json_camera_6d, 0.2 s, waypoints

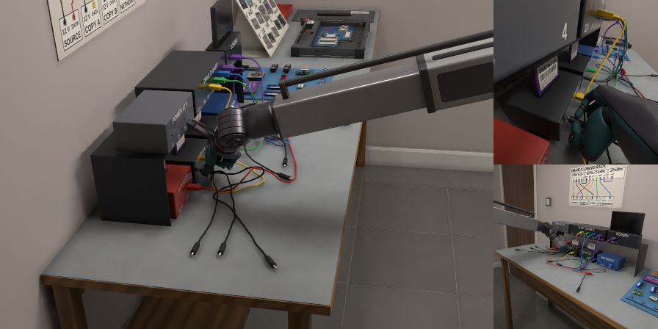R -103 19 1616, -44 76 48, 24 -41 88, 0, tips 14 38 106, 20 57 102, 7 32 70, -8 28 63, -17 31 56. Base. Camera 777, -4 -89 -46
{"arm": {"position": [-0.103, 0.019, 1.616], "rotation": [-0.866, -0.500, 0.004, 0.240, -0.410, 0.880], "gripper": 0.000, "thumb": [0.014, 0.038, 0.106], "index": [0.020, 0.057, 0.102], "middle": [0.007, 0.032, 0.070], "ring": [-0.008, 0.028, 0.063], "little": [-0.017, 0.031, 0.056]}, "base": [0.000, 0.000, 0.000]}

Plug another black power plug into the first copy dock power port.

{"arm": {"position": [-0.109, 0.019, 1.616], "rotation": [-0.867, -0.499, 0.000, 0.236, -0.410, 0.881], "gripper": 0.000, "thumb": [0.020, 0.059, 0.090], "index": [0.023, 0.040, 0.091], "middle": [0.007, 0.032, 0.070], "ring": [-0.008, 0.028, 0.062], "little": [-0.016, 0.031, 0.057]}, "base": [0.000, 0.000, 0.000]}
